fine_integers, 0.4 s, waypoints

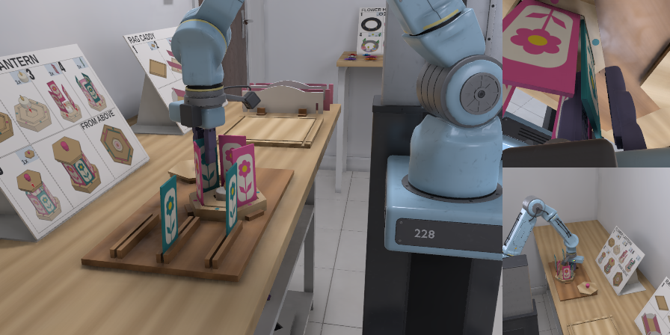R 174 -411 97, 0 0 -100, -49 -87 0, 15. Camera 968 -120 356, -91 -25 -32, -25 97 -3
17391,-41111,9669,-30369,8040,-15,1512

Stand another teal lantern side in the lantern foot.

17641,-40811,13825,-30377,8031,11,1500
